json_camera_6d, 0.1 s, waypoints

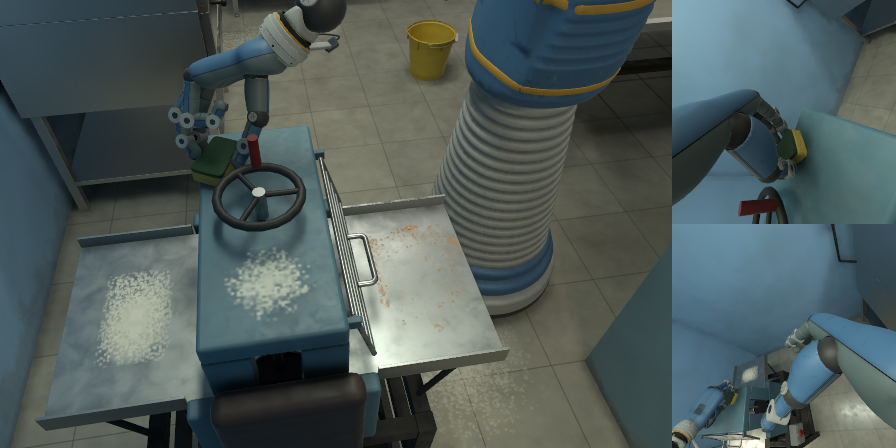R -258 -711 1139, 17 96 -23, -92 24 31, 154, tips 26 -17 196, 37 167 199, 7 168 200, -22 168 194. L -215 -135 950, -22 93 30, 95 28 -15, 53, tips 26 -34 198, 42 -112 200, 11 -113 200, -19 -65 104. Camera 1753, -1 -67 -74
{"right": {"position": [-0.258, -0.711, 1.139], "rotation": [-0.357, -0.160, -0.920, -0.918, 0.242, 0.314], "gripper": 0.154, "thumb": [0.026, -0.017, 0.196], "index": [0.037, 0.167, 0.199], "middle": [0.007, 0.168, 0.200], "ring": [-0.022, 0.168, 0.194]}, "left": {"position": [-0.215, -0.135, 0.950], "rotation": [0.226, -0.251, 0.941, 0.948, 0.277, -0.153], "gripper": 0.053, "thumb": [0.026, -0.034, 0.198], "index": [0.042, -0.112, 0.200], "middle": [0.011, -0.113, 0.200], "ring": [-0.019, -0.065, 0.104]}}

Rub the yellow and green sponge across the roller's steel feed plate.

{"right": {"position": [-0.257, -0.711, 1.139], "rotation": [-0.355, -0.161, -0.921, -0.919, 0.242, 0.312], "gripper": 0.154, "thumb": [0.026, -0.017, 0.196], "index": [0.037, 0.167, 0.199], "middle": [0.007, 0.168, 0.200], "ring": [-0.022, 0.168, 0.194]}, "left": {"position": [-0.213, -0.131, 0.951], "rotation": [0.226, -0.240, 0.944, 0.948, 0.276, -0.157], "gripper": 0.037, "thumb": [0.026, -0.038, 0.198], "index": [0.041, -0.110, 0.199], "middle": [0.011, -0.113, 0.199], "ring": [-0.019, -0.065, 0.104]}}
